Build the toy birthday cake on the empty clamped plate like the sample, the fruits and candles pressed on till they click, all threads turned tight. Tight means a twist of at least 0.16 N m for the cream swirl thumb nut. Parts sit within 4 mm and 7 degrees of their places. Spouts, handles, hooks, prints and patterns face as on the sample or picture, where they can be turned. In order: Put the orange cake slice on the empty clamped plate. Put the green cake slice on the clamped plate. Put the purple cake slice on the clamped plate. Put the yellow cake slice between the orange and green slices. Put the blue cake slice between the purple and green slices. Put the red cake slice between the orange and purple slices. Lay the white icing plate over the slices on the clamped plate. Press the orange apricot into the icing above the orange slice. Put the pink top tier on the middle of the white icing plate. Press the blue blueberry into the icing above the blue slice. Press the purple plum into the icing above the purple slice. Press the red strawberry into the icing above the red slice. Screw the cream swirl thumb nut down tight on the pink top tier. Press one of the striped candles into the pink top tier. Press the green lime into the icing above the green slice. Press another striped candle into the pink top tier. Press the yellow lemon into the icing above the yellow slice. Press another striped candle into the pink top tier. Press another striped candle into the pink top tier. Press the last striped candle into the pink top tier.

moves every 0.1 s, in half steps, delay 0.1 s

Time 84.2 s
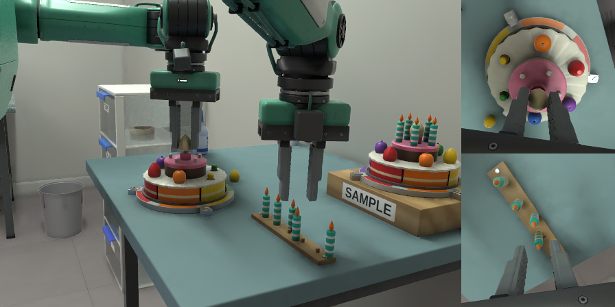C513 R525546394500600499600500504026e481467315 L482541440499600499401499515022e461486531

hold
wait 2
L498502503501544498500
L498502503501590498500
L498502503500612500500
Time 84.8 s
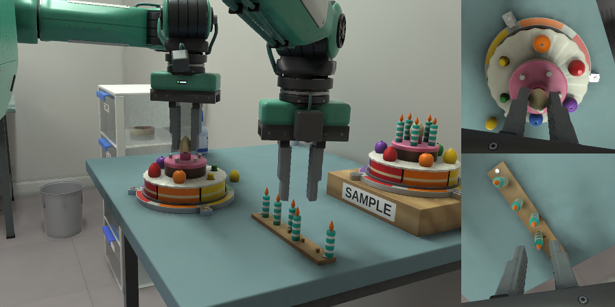C513 R524546394500600499600500504026e481467315 L482541440500600499403500526022e461487531

L498502503500614500500e500496500
L498502503500616500500
L498502503500614500500
L499502502500614500500e501494498
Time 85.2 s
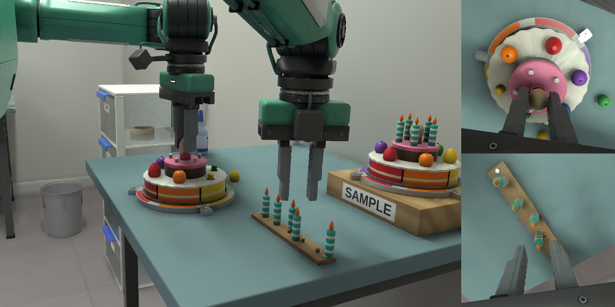C513 R524546394500600499600500504026e481467315 L481541440499600499452500588022e461486531

L499502502500614500500
L499502502498616499500
L499502502498614499500
L499502502500614500500e500498500
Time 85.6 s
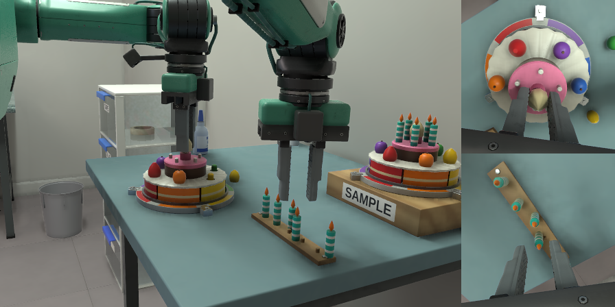C513 R524546394500600499600500504026e481467315 L481541440500600500531501595022e461485531

L497502501500614500500
L497502501500614500500
L497502501500614500500
L497502501500614500500e501494498
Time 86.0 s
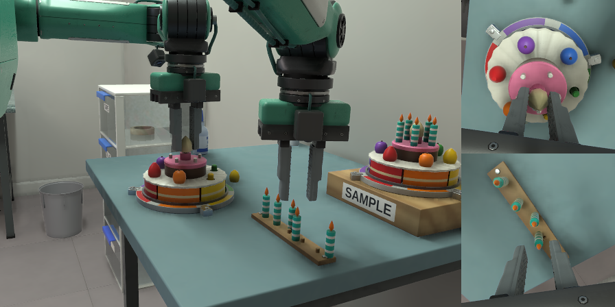C513 R525546394500600499600500504026e481467315 L482541440500600500591500542022e461484531

L497502501500616500500
L497502501500616500500
L497502501500614500500
L497502501500614500500e500500500
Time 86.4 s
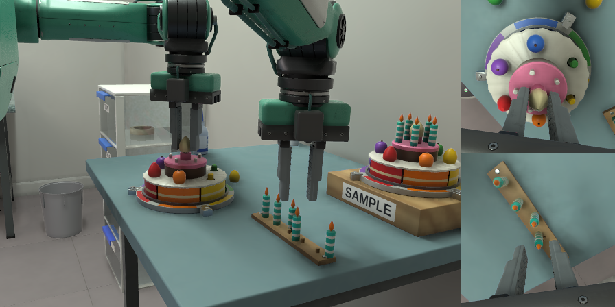C513 R525546394500600499600500504026e480468315 L482541440500600500592500462022e461484531

L497502501500616500500
L497502501500614500500
L497502501500614500500e500502500
L496502502500614500500
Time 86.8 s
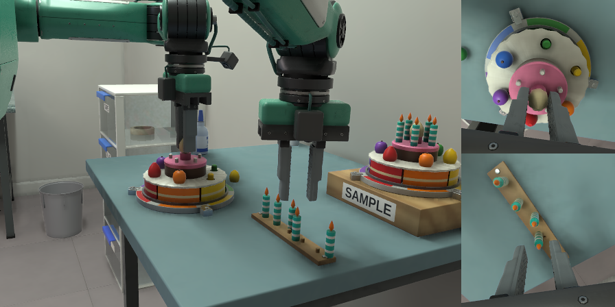C513 R524546394500600499600500504026e481467315 L482541440500600500535500406022e461483531

L496502502500614500500
L496502502500614500500e500500500
L496502502500614500500
L496502502500614500500
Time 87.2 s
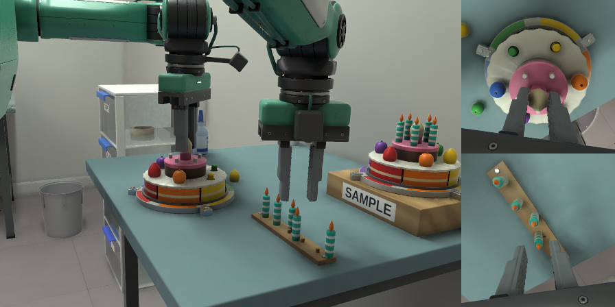C513 R525546393500600499600500503026e481467315 L482541440500600499456499410022e461483531

L496502502500608500510
L496502502500572500500e501496498
L496502502500524500500
L497498501500462500500
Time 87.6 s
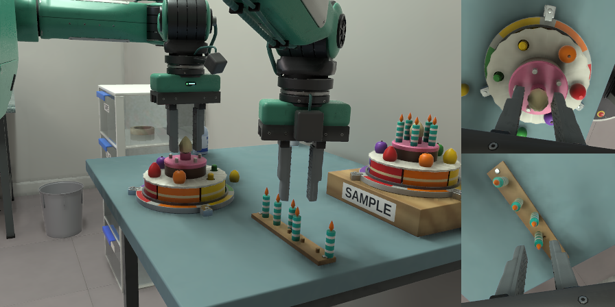C513 R525546394500600499600500504026e481467315 L481542440500600499408500460032e461483531

L497496501500412500500
L499498502500390500500
L499498502500384500500
L497498501500384500500e501498498
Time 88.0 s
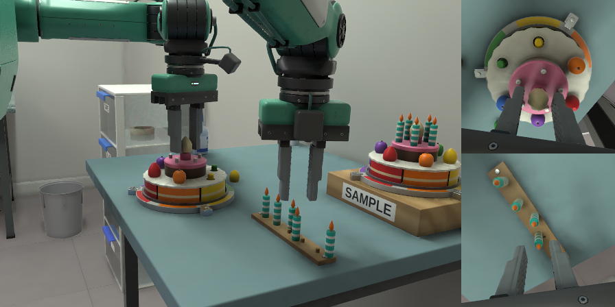C513 R525546394500600499600500504026e481467315 L481542440500600499438499421032e461483531

L497498501500384500500
L497498501500386500500
L497498501500384500500
L497498501500384500500
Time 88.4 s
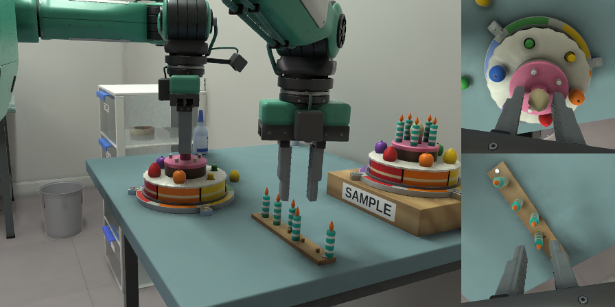C513 R525546394500600499600500504026e480467315 L481542440500600499517499401032e461483531

L497498501500384500500e500502500
L499498502500386500500
L499498502500386500500
L497500501500384500500e500504500
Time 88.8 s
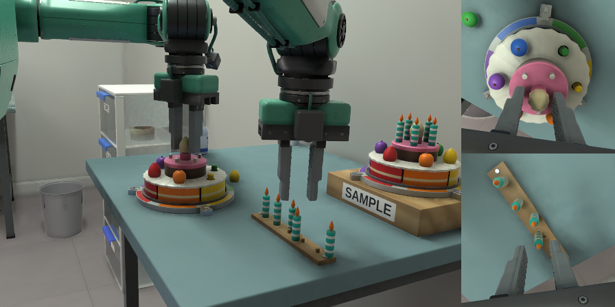C513 R525546394500600499600500504026e481467315 L482542440500600499584500446032e461484531

L497498501500384500500
L497498501500386500500
L497500501500386500500e500504500
L497498501500386500500
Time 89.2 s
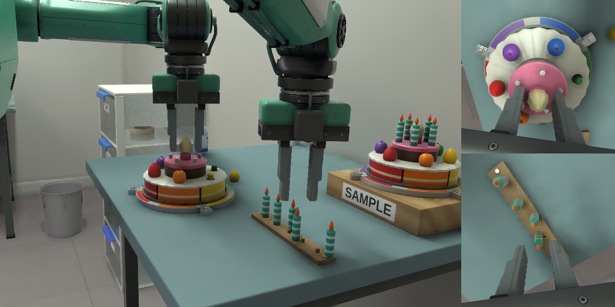C513 R525546394500600499600500504026e481467315 L482542440500600499596500527032e461485531

L497498501500384500500
L497498501500384500500e501500498
L499498502500386500500
L499498502500384500500
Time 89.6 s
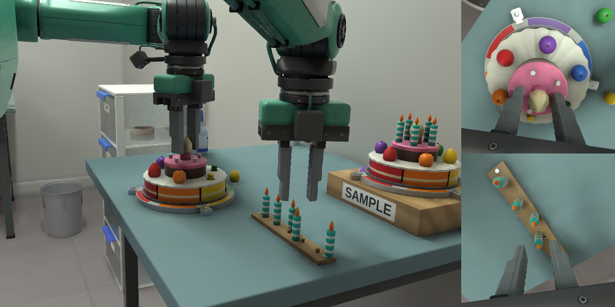C513 R525546394500600499600500504026e481467315 L481542440500600500545500589032e461485531

L497498501500384500500
L496500502500384500500
L497498501500384500500e500502500
L497498501498386499500
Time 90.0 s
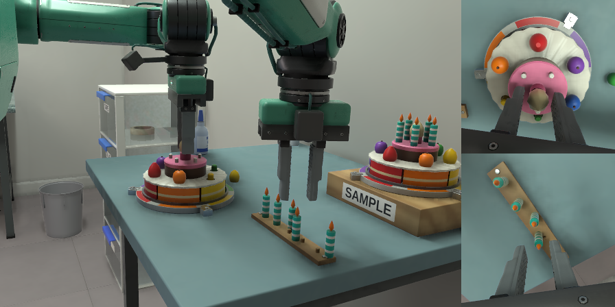C513 R525546394500600499600500504026e480467315 L482542440500600500464500593032e461486531

L497498501498386499500
L496500502500386500500
L499498502500390500468
L497498501500428500500e500500500
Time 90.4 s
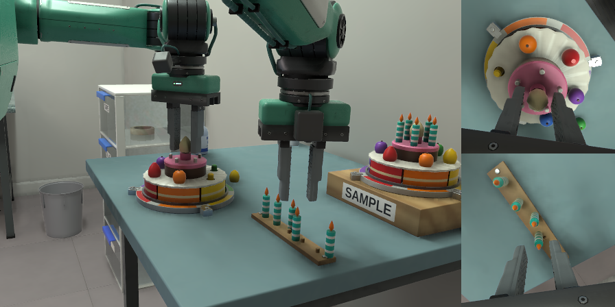C513 R525546394500600499600500504026e480467315 L481542440500600499407500536032e461487531

L497498501500470500500
hold
hold
hold
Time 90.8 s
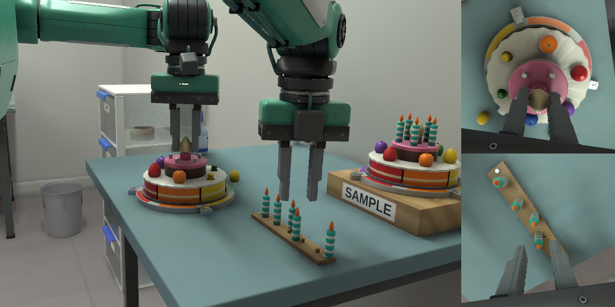C513 R525546394500600499600500504026e481467315 L482542440500600499400500504022e461487531

L497498501500500500500
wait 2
L497498501500546500500
L497498501500592500500
L497498501500614500500
L497498501500616500500e501492498
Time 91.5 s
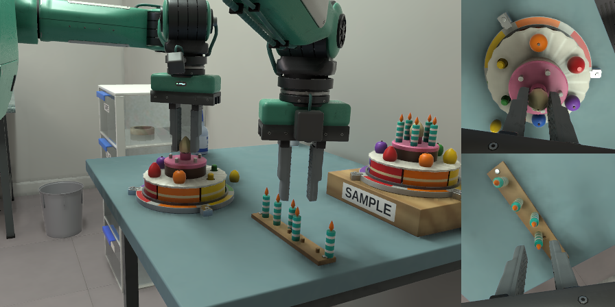C513 R525546394500600499600500504026e481467315 L482542440500600500406500535022e461487531

L497498501500616500500
L497498501500616500500
L496498502500614500500
L496498502500614500500e500496500
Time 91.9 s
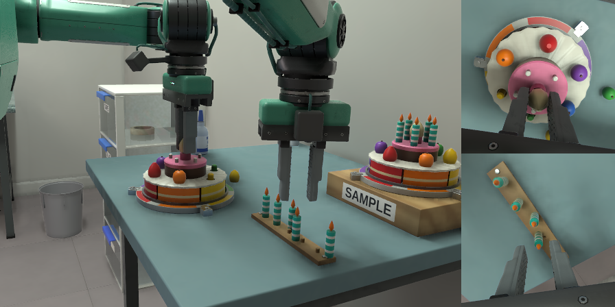C513 R525546394500600499600500504026e481467315 L482542440500600500464500593022e461486531

L496498502500616500500
L496498502500616500500
L496498502500616500500e500498500
L496498502500616500500
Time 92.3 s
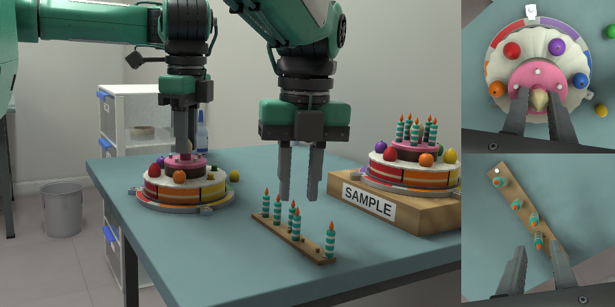C513 R525546393500600499600500503026e481467315 L482542440500600500544500590022e461485531

L496498502500616500500
L496498502500616500500e501492498
L496498502500614500500
L496498502500614500500
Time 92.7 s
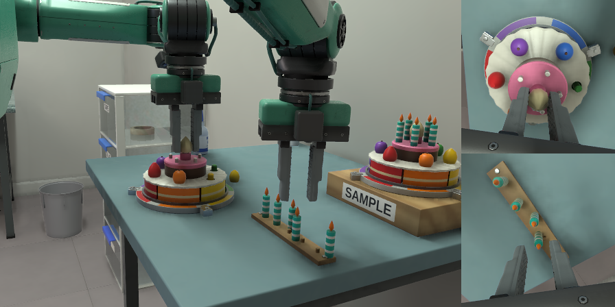C513 R525546394500600499600500504026e481467315 L482542440500600500596500527022e461484531

L496498502500616500500
L496498502500616500500e500498500
L498498503500616500500
L498498503500614500500
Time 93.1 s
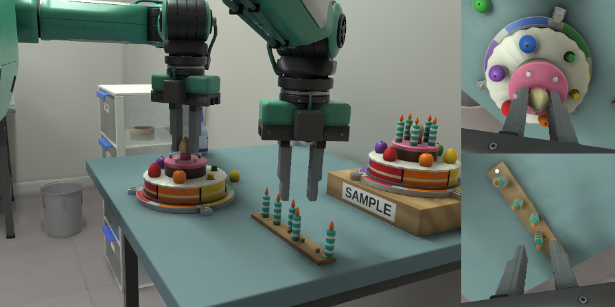C513 R525546394500600499600500504026e480467315 L482542440500600499585500447022e461484531

L498498503500616500500e500500500
L498498503500616500500
L499498502500616500500
L499498502500616500500e501494498
